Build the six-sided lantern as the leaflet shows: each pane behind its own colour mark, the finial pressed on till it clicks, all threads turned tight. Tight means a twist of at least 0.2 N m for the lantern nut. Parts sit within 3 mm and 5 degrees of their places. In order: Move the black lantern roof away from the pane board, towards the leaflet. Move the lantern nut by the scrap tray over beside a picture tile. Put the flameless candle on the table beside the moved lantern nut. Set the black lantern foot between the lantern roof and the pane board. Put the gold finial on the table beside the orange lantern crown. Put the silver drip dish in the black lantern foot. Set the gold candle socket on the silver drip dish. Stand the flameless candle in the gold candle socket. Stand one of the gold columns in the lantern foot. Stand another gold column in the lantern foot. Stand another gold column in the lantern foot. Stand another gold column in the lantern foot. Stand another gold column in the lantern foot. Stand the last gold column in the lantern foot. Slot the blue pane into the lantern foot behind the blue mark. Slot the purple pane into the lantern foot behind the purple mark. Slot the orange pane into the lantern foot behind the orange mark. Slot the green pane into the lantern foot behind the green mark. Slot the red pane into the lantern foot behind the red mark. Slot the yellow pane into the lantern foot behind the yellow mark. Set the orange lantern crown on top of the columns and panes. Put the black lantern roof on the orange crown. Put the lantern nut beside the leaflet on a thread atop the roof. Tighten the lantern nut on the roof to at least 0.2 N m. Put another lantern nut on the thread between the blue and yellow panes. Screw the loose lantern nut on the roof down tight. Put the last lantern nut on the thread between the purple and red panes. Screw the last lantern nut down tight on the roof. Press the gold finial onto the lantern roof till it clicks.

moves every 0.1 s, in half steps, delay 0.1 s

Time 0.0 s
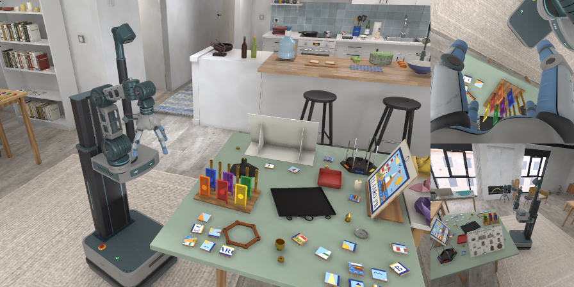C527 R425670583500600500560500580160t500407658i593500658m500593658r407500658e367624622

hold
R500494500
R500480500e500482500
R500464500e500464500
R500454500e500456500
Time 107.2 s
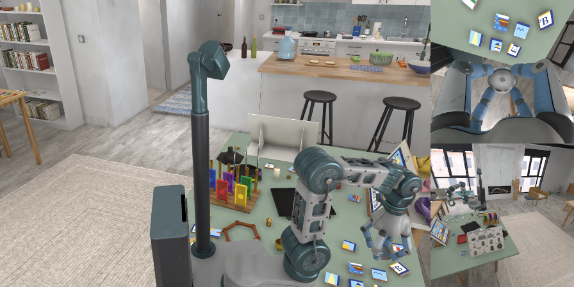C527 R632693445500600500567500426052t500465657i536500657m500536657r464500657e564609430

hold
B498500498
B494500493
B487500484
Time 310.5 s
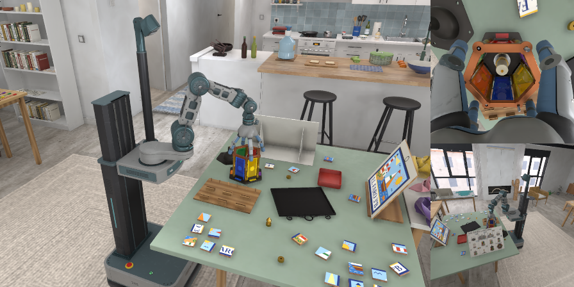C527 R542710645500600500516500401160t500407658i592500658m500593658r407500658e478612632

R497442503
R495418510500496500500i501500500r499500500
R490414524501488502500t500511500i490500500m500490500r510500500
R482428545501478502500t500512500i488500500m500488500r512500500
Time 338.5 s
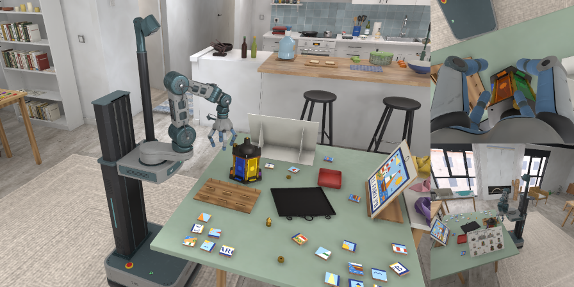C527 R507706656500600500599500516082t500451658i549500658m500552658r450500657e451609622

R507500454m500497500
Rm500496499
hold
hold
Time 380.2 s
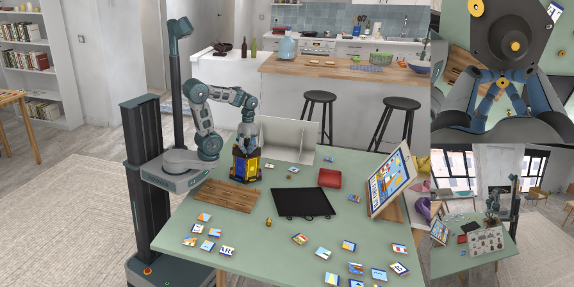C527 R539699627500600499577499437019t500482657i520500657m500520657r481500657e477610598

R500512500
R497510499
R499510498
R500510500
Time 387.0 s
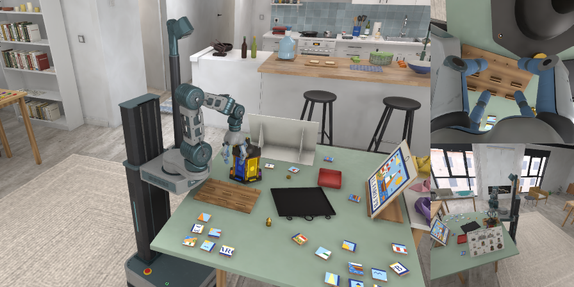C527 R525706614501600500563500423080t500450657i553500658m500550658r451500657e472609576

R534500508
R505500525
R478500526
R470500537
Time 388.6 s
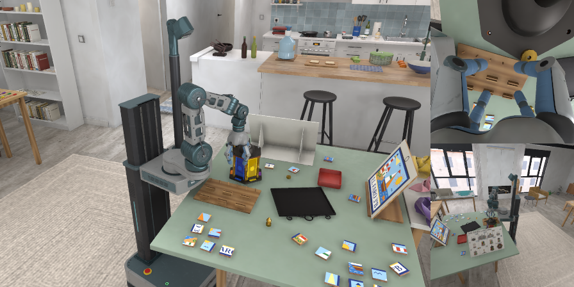C527 R526705618501600500563500422080t500450657i542500656m500550658r451500657e475609578

R480502488i512500502
R500500459i509500501
R527500449i501500500
R526500465i497500500
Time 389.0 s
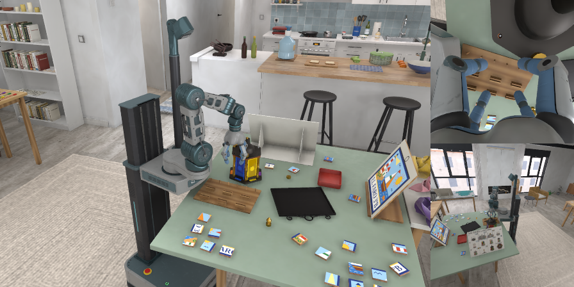C527 R525706614500600500563500423080t500450657i553500658m500550658r451500657e472609576

R511500487
hold
hold
R514500513
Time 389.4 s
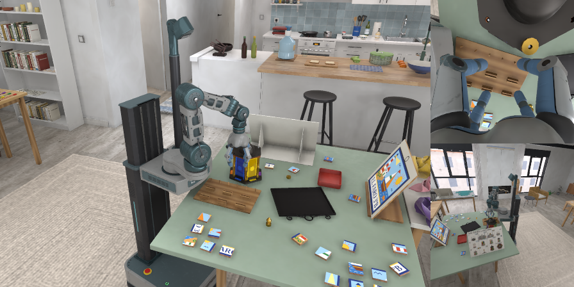C527 R527706611500600500563500423080t500450657i550500658m500550658r451500657e472609577

R522500524
R506500527
R480500525
R471500534i506500500
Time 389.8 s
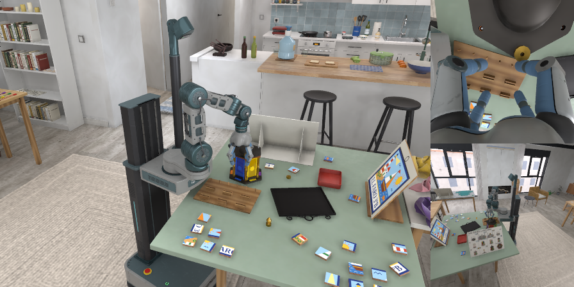C527 R529706614500600500562500422080t500450657i544500657m500550658r451500657e474609578

R478500542i509500501
R479502521i511500501
R477502488i512500501
R499500457i509500501
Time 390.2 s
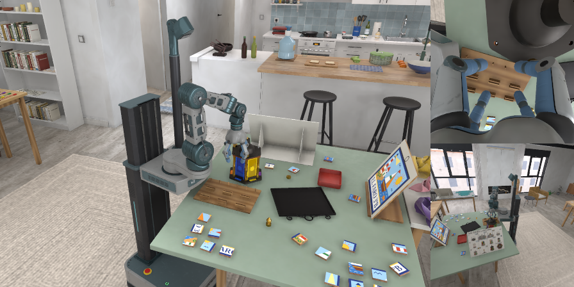C527 R524706619501600500563499422080t500450657i549500657m500550658r451500657e473609576

R529500450i501500500
R542500477i497500500
R535500510i496500500
R505500525
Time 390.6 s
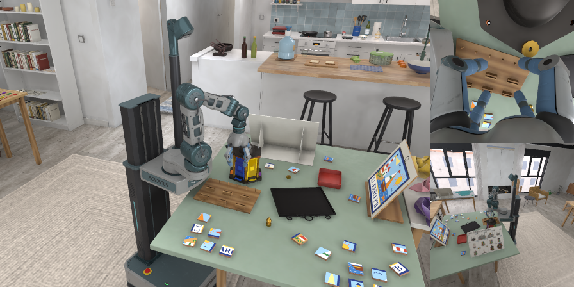C527 R529706613500600500563500423080t500450657i552500658m500550658r451500657e475609579

R478500526
R472500536
R479500541i508500501
R478502519i510500501
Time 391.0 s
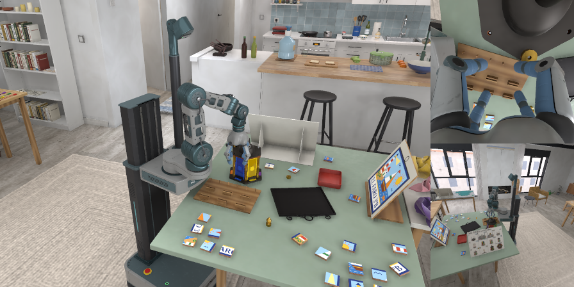C527 R526705618501600500563500422080t500450657i542500656m500550658r451500657e475609578

R477502488i512500502
R498500460i508500501
R528500452i501500500
R542500477i497500500
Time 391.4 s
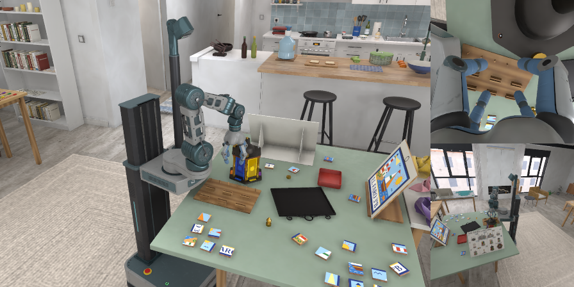C527 R525705614501600500563500423080t500450657i553500658m500550658r451500657e472609576

R534500508
R505500522i498500500
R480500525i501500500
R472500536i505500500
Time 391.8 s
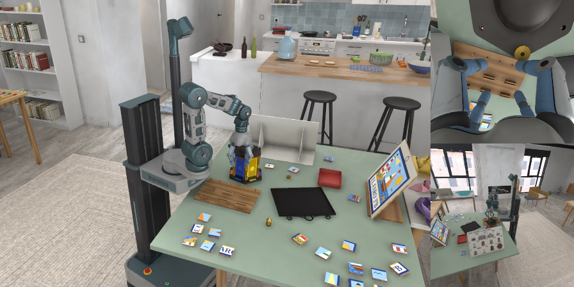C527 R529706614500600500562500422080t500450657i544500657m500550658r451500657e474609578

R478500542i508500501
R479502521i511500501
R477502488i512500502
R498500460i509500501
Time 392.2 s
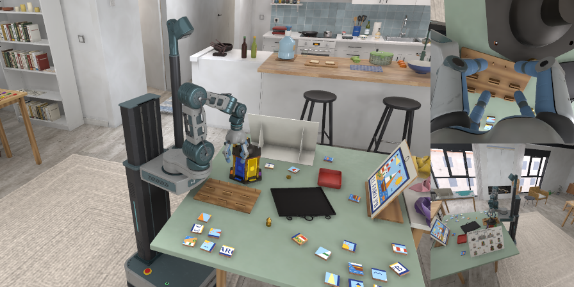C527 R524706619501600500563499423080t500450657i549500657m500550658r451500657e473609577

R528500451i501500500
R542500477i497500500
R534500508
R505500525i497500500
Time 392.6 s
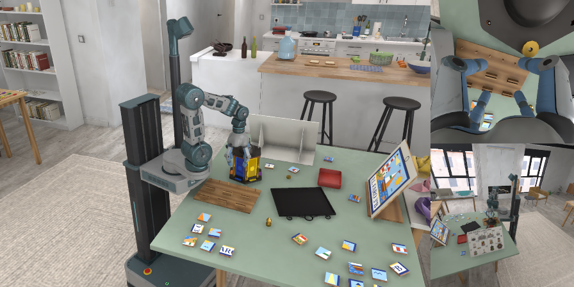C527 R529706613500600500563500423080t500450657i551500658m500550658r451500657e475609579

R479500528
R472500536
R479500541i508500501
R478502519i510500501
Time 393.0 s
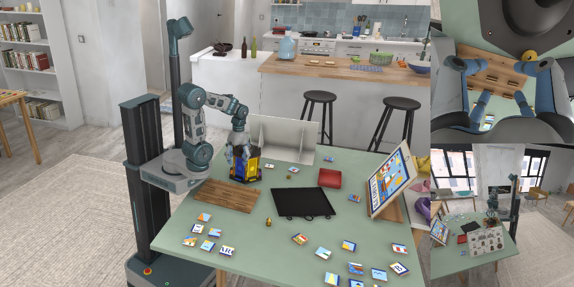C527 R526705618500600500563500422080t500450657i542500656m500550658r451500657e475609578

R477502488i512500501
R500500459
R528498452i501500500
R542500477i498500500
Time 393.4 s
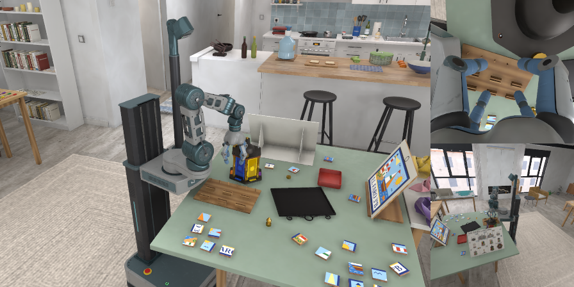C527 R525706614501600500563500423080t500450657i553500657m500550658r451500657e472609577

R533500509i497500500
R505500525
R480500525
R472500536
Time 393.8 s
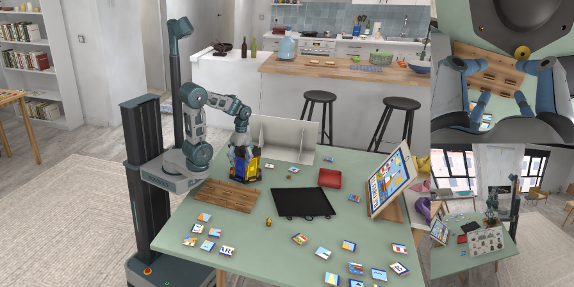C527 R529706614500600500562500422080t500450657i544500656m500550658r451500657e474609578

R479500541i508500501
R478502519i510500502
R477502488i512500502
R498500460i507500501
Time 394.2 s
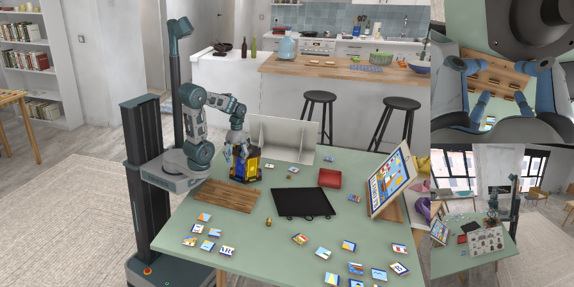C527 R524706619501600500563499423080t500450657i549500657m500550658r451500657e473609577

R528498452i500500499
R542500477i497500500
R534500508i497500500
R506500524
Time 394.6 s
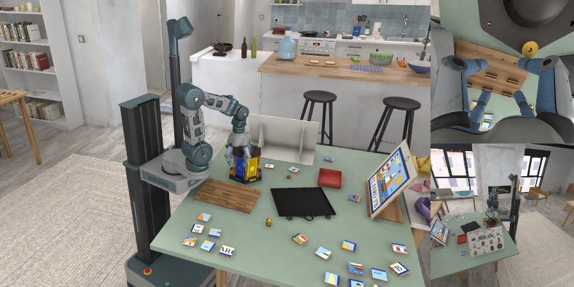C527 R529706613500600500563500423080t500450657i551500658m500550658r451500657e475609579

R480500525
R472500536i506500501
R477500540i508500501
R478502519i510500501
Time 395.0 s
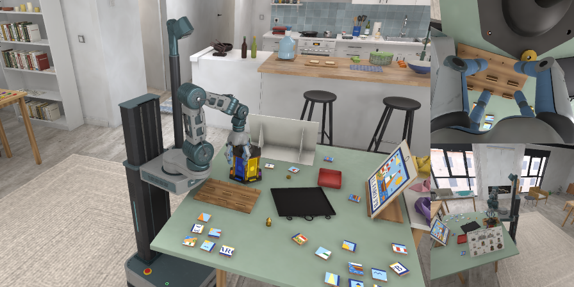C527 R526705618500600500563500422080t500450657i542500657m500550658r451500657e474609578

R477502488i512500501
R500500459i507500501
R530500451i500500501
R542500477i497500500
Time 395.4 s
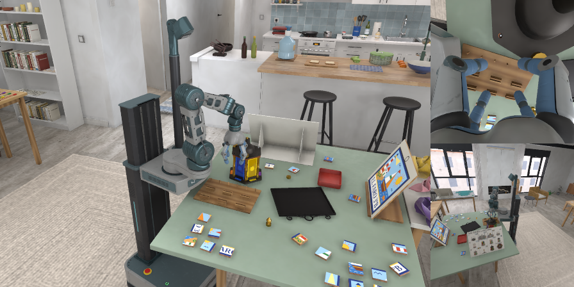C527 R525706614501600500563500423080t500450657i553500658m500550658r451500657e472609577

R533500509
R505500525
R479500528
R472500536
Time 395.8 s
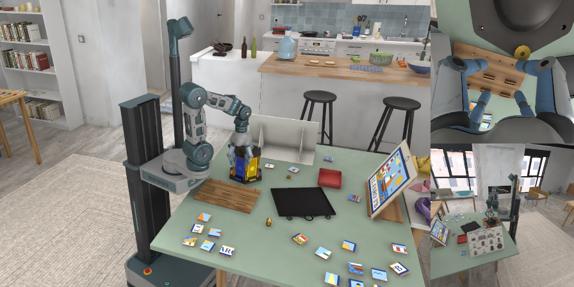C527 R529706614500600500562500422080t500450657i544500657m500550658r451500657e474609579

R478500539i509500501
R478502519i510500501
R477502488i512500501
R500500459i507500501
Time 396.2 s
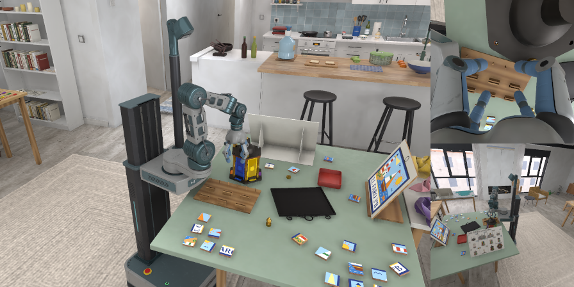C527 R524706619501600500563499423080t500450657i549500657m500550658r451500657e473609577

R530498451i500500501
R542500477i497500500
R533500509
R505500525
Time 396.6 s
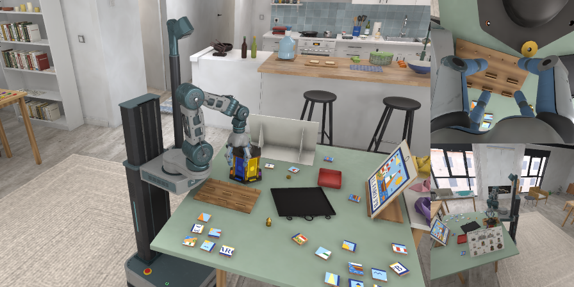C527 R529706613500600500563500423080t500450657i551500658m500550658r451500657e475609579

R478500526
R472500536
R478500539i508500501
R478502519i510500501
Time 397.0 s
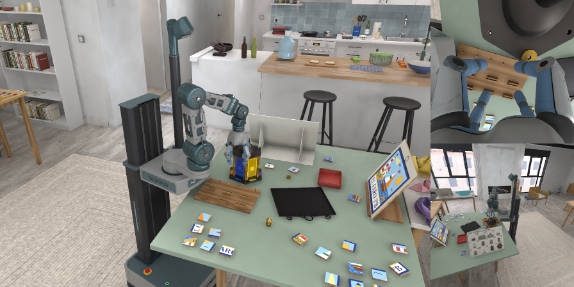C527 R526705618500600500563499422080t500450657i542500656m500550658r451500657e474609578

R477502488i511500502
R500500459
R527500449i499500500
R526500465
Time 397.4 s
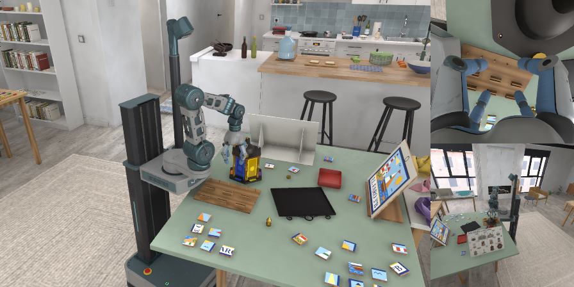C527 R525706614501600500563500423080t500450657i553500658m500550658r451500657e471609577

R511500487
hold
hold
R514500513
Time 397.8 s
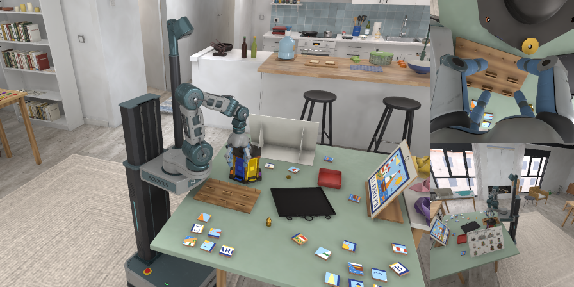C527 R527706611500600500563500423080t500450657i550500658m500550658r451500657e472609577

R522500524
R506500527
R480500525
R472500536i507500501
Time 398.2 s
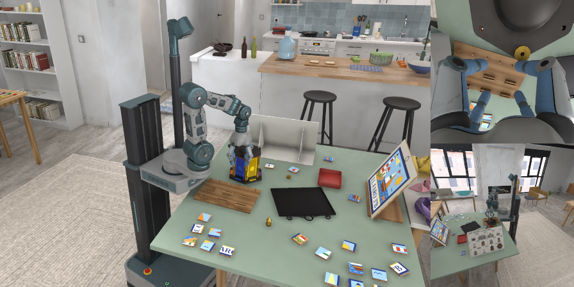C527 R529706614500600500562500422080t500450657i544500657m500550658r451500657e474609579

R479500541i508500501
R480500518i510500502
R476500486i512500502
R499500457i507500501
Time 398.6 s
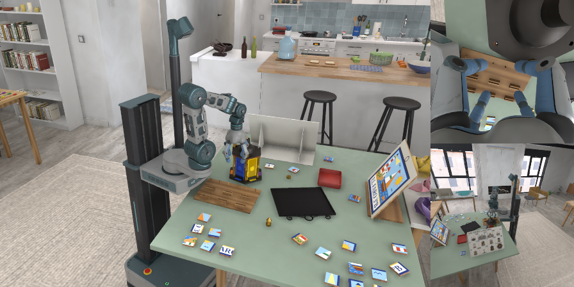C527 R524706619501600500563499423080t500450657i549500658m500550658r451500657e472610577

R529500450i500500499
R542500477i497500499
R534500508
R506500524i498500500
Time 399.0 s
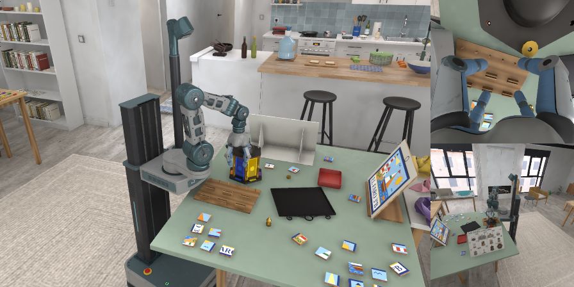C527 R529705613500600500563500423080t500450657i551500657m500550658r451500657e474609579

R481500527
R472500536
R477500540500498500500i508500502
R478502519i510500502
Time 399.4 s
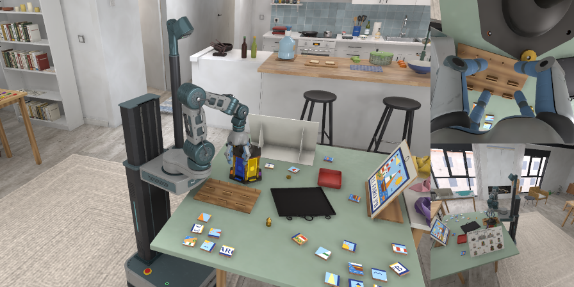C527 R526705618500600500563499422080t500450657i542500656m500550658r451500657e474609579

R477502488i511500502
R500500459
R528500451i500500499
R542500477i497500499
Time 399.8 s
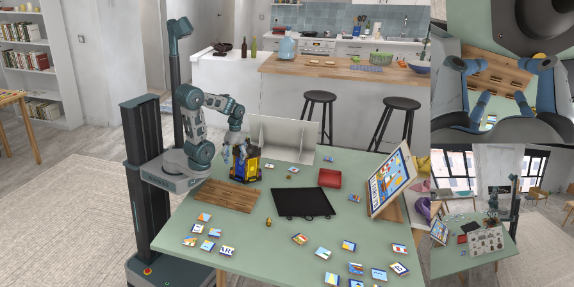C527 R525705614500600500563500422080t500450657i553500658m500550658r451500657e471609577

R534500508
R505500525
R479500528
R472500536i505500501
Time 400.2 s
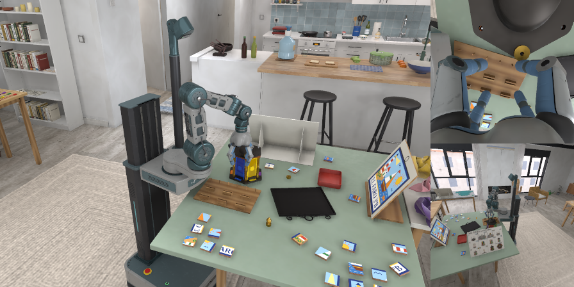C527 R530706614500600500562500422080t500450657i545500657m500550658r451500657e475609579

R478500539i508500502
R478502519i510500502
R477502488i511500502
R500500459i505500500
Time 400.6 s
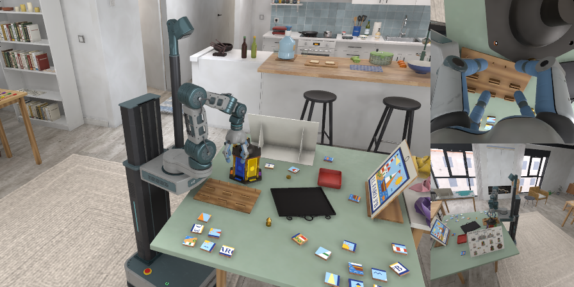C527 R524706619500600499563499422080t500450657i550500658m500550658r451500657e472610577

R529498450i499500500
R542500477i497500499
R533500509
R505500525
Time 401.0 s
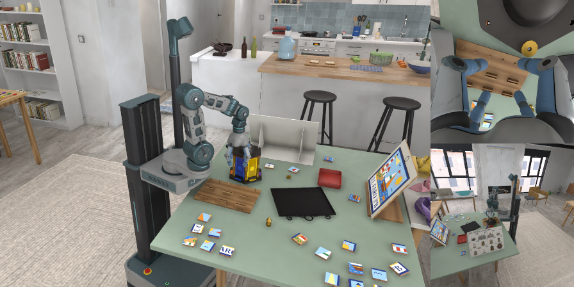C527 R529706613500600500563500422080t500450657i551500658m500550658r451500657e474609579

R480500525
R471500534i505500501
R477500540i508500502
R478502519i509500502
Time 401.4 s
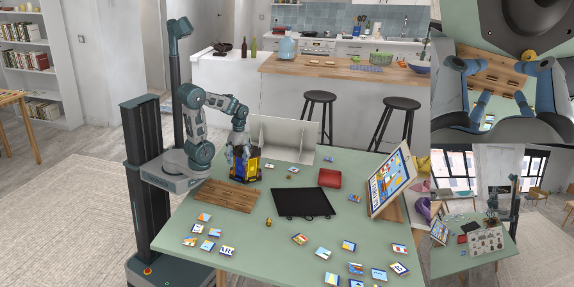C527 R526705618500600500563500422080t500450657i543500656m500550658r451500657e474609579

R479502487i511500502e487498480
R500500459i504500500e487494484
R528498451i499500500
R543500479
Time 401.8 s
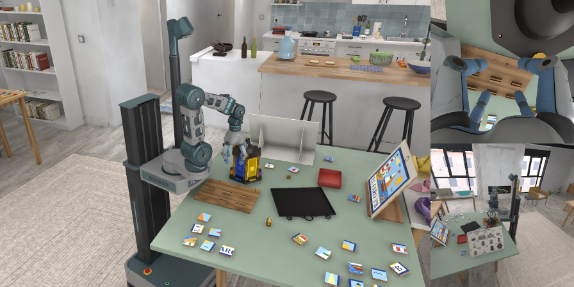C527 R524705614500600500563500422080t500450657i552500658m500550658r451500657e472609576

R534500508
R505500522
R480500525i501500500
R472500536i505500500
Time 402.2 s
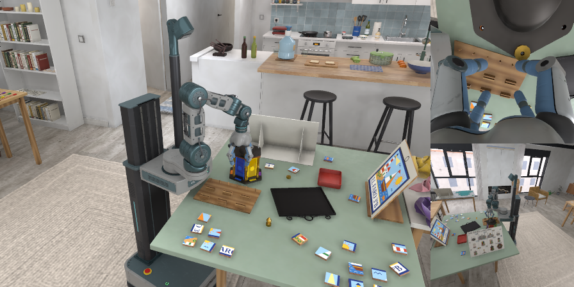C527 R529706614500600500562500422080t500450657i544500657m500550658r451500657e475609578

R478500539i508500501
R478502519i510500501
R477502488i511500501
R498500460i505500500
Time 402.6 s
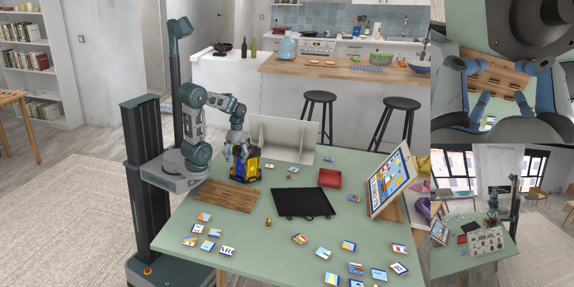C527 R524706619500600499563499422080t500450657i550500657m500550658r451500657e473609577

R530498451i499500500
R542500477
R534500508
R504500523
